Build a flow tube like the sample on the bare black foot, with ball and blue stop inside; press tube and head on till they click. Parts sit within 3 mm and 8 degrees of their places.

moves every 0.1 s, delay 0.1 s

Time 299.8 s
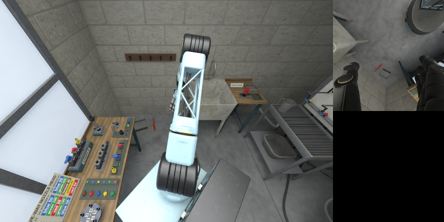C548 R526716466500600501435501424152t500408676i530590678m500590678r470590678e525560390 E450548

hold
Ri500503499r500503499
Ri500513494r500513494
Ri500520490r500520490
Ri500527483r500527483
Ri500521485r500521485
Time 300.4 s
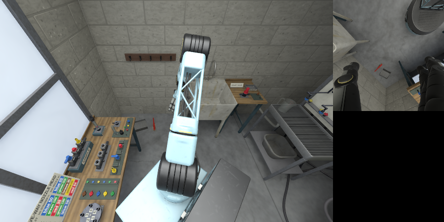C548 R526716466500600501435501424152t500407676i530610668m500590678r470610668e525560390 E450548

Ri500514489r500514489
Ri500507494r500507494
hold
hold
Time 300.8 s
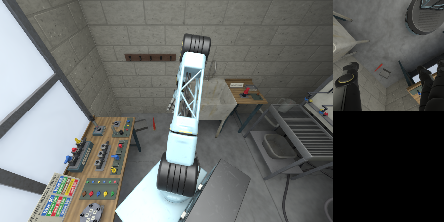C548 R526716466500600501435501424152t500407676i530624657m500590678r470624657e525560390 E450548

R499500500
R498500500 B500500499
B500500497
R498500500 B500500495
R497500500500499500500 B500500494
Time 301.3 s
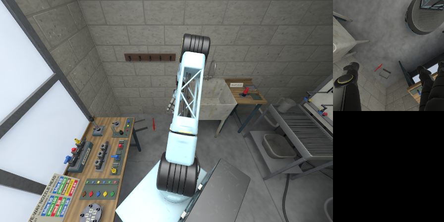C548 R526716466500600501435501424152t500407676i530624657m500590678r470624657e525560391 E450548

R494499500 B500500493
R492499500500499500500 B500500491
R491500500500499500500 B500500490
R490500500500498500500 B500500488
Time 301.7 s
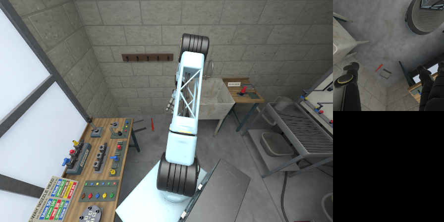C548 R523716466500600501436501423152t500407676i530624657m500590678r470624657e523560391 E450548

R487500500500498500500 B500500487
R485499500500498500500 B500500486
R482500499500497500500 B500500485
R481500499500497500500 B500500484
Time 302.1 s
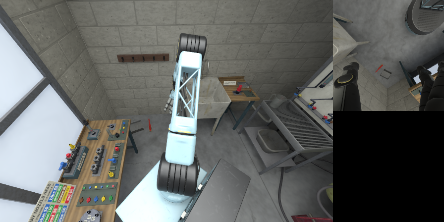C548 R517716466500600500439501421152t500407676i530624657m500590678r470624657e520559391 E450548

R480500500500497500500 B500500483
R479499500500497500500 B500500482
R478500499500497500500 B500500480
R477500498500496500500 B500500479
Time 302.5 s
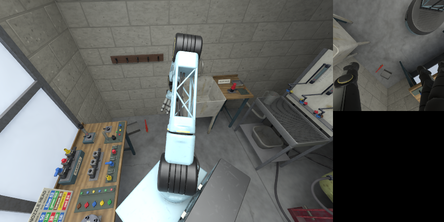C548 R508716466500600500442501419152t500407676i530624657m500590678r470624657e516559391 E450548

R475500498500496500500 B500500478
R473499497500496500500 B500500478
R471500497500496500500 B500500477
R470500496500495500500 B500500477
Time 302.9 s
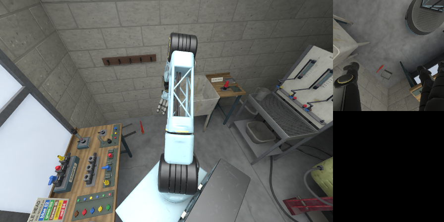C548 R497716465500600501447501415152t500407676i530624657m500590678r470624657e510559392 E450548

R470500496500495500500 B500500476
R469499495500495501500 B500500475
R469499495500495501500 B500500474
R468500494500495500500 B500500474
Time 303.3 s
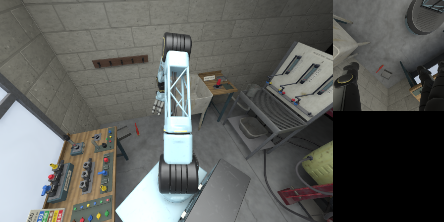C548 R485716463500600501453500412152t500407676i530624657m500590678r470624657e504559392 E450548

R467500493500495500500 B500500474
R466500492500495500500 B500500474
R467499492500495500500 B500500474
R467500491500495500500e478499497 B500500474
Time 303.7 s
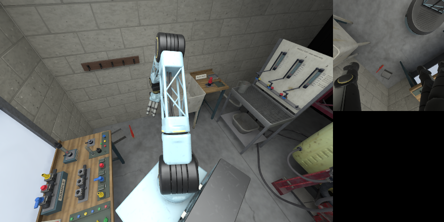C548 R471716460500600501460501408152t500407676i530624657m500590678r470624657e496558391 E450548

R467500490500495500500 B500500473
R466500489500495500500 B500500474
R467500489500494500500 B500500474
R467500489500494500500 B500500474
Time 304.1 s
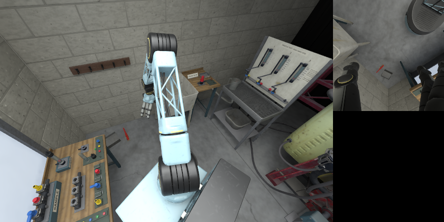C548 R457716456500600501467501406152t500407676i530624657m500590678r470624657e488558390 E450548

R468500488500495500500 B500500474
R468500487500495500500 B500500475
R469500486500495500500 B500500476
R469499486500495500500 B500500476
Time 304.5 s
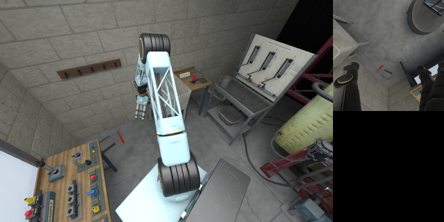C548 R444716451500600501474501403152t500407676i530624657m500590678r470624657e481558388 E450548

R470499486500495500500 B500500476
R471500486500495500500 B500500477
R472500486500495500500 B500500478
R473500486500495501500 B500500479
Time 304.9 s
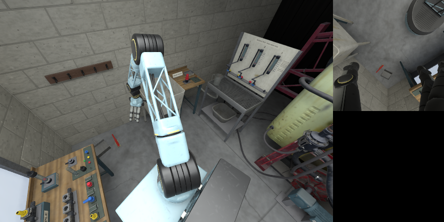C548 R432716446500600501481501402152t500407676i530624657m500590678r470624657e474558386 E450548

R474500486500495501500 B500500480
R476500486499496500500 B500500481
R476500486499496500500 B500500482
R477500487500496500500e484499493 B500500483
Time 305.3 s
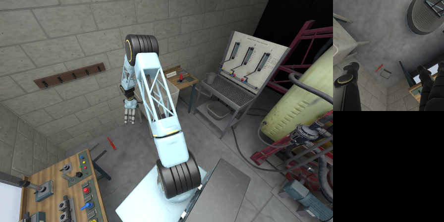C548 R422716440500600500487500401152t500407676i530624657m500590678r470624657e469558384 E450548

R479500487500496500500 B500500485
R481499487500497500500 B500500486
R483500489500497500500 B500500487
R484500490500497500500 B500500488
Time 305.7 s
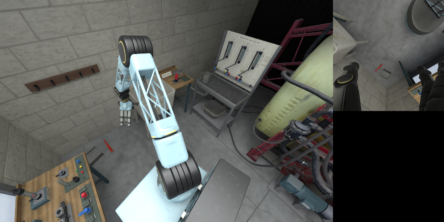C548 R414716435500600501492501400152t500407676i530624657m500590678r470624657e463558382 E450548

R486500490500497500500 B500500489
R487499490500497500500 B500500490
R488499491 B500500492
R489500492500498500500 B500500494
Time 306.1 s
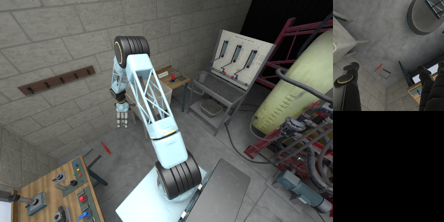C548 R408716431500600501496501400152t500407676i530624657m500590678r470624657e460557380 E450548

R491500493 B500500495
R493500495500499500500 B500500496
R495500496500499500500
R502500501500500500500
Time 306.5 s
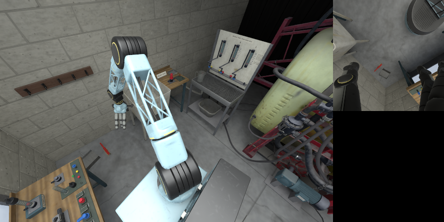C548 R405716429500600501498501400152t500407676i530624657m500590678r470624657e458558379 E450548

R508500504500501500500 B501500500
B502500500
R504500499 B503500500
R502500496 B504500500
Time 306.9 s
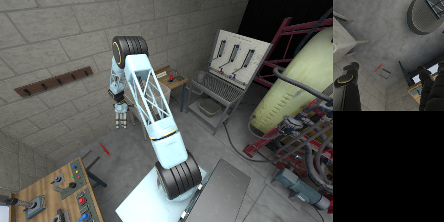C548 R407716430500600500497500400152t500407676i530624657m500590678r470624657e459557380 E450548

R504500495 B506500500
R506500496 B508500500
R507500496 B509500500
R507500495 B509500500
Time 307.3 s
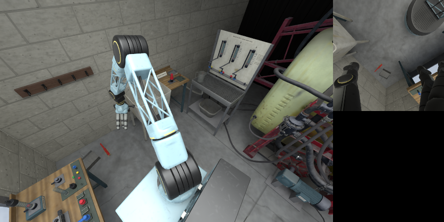C548 R409716428500600501497501400152t500407676i530624657m500590678r470624657e460556379 E450548

R508500493 B510500500
R509499492 B511500500
R509499492 B513500500
R510500491 B514500500
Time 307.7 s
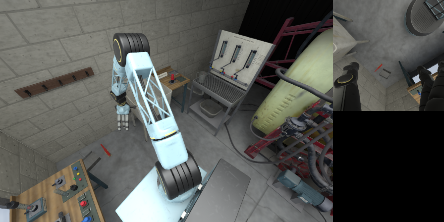C548 R413716425500600501497501400152t500407676i530624657m500590678r470624657e462554378 E450548

R511500491 B515500500
R511500490 B515500500
R511500490 B515500500
R512500490 B516500500
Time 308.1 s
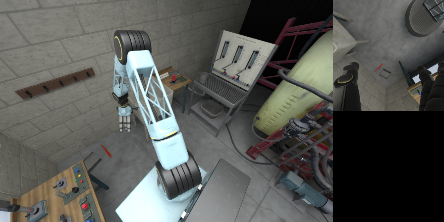C548 R417716421500600501497501400152t500407676i530624657m500590678r470624657e464551376 E450548

R513500490 B517500500
R513500489 B518500500
R513500489 B518500499
R514499488 B518500499
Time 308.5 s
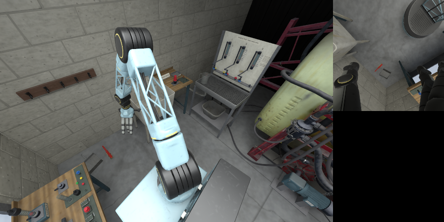C548 R423716416500600501497501400152t500407676i530624657m500590678r470624657e466548375 E450548

R514499489 B518500500
R514500489 B518500500
R514500489 B518500500
R513500489 B518500500
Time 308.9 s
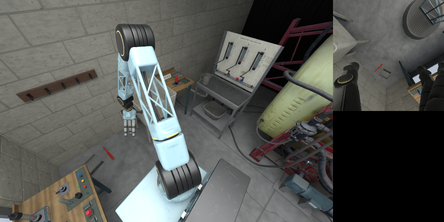C548 R428716412500600501497501400152t500407676i530624657m500590678r470624657e468546373 E450548

R513500488 B518500500
R513500489e501494495 B517500500
R512500489 B517500500
R512499489 B516500500
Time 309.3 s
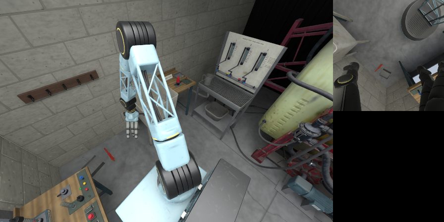C548 R433716407500600501497501400152t500407676i530624657m500590678r470624657e469543371 E450548

R512500490 B516500500
R512500491 B515500500
R511500491 B515500500
R510500492 B514500499
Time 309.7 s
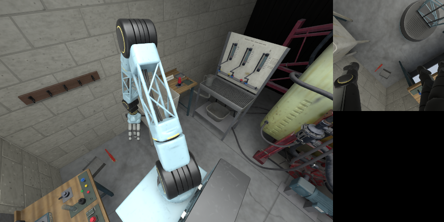C548 R438716403500600501497501400152t500407676i530624657m500590678r470624657e470541370 E450548

R509500492 B513500499
R509500493 B511500500
R508499493 B510500500
R507499493 B510500500
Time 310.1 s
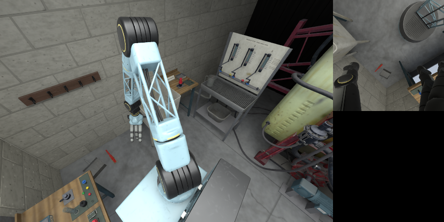C548 R442716400500600501497501400152t500407676i530624657m500590678r470624657e472540369 E450548

R506499495 B509500500
R505500496 B507500500
R505500496 B506500500
R504500496 B505500500
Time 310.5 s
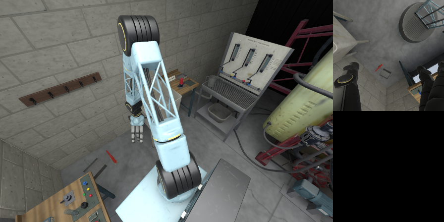C548 R444716398500600501497501400152t500407676i530624657m500590678r470624657e472539368 E450548

R503500498 B504500500
hold
R501500499
hold
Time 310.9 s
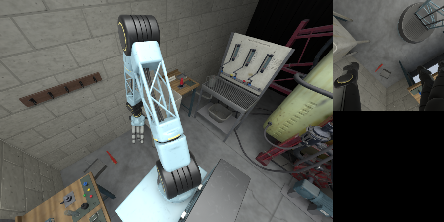C548 R445716398500600501497501400152t500407676i530624657m500590678r470624657e472539368 E450548

hold
hold
hold
hold
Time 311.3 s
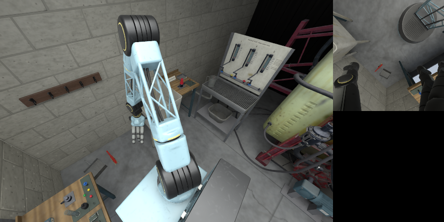C548 R445716398500600501497501400152t500407676i530624657m500590678r470624657e472539368 E450548

E507501
E526504
E556508
E589514
E620518
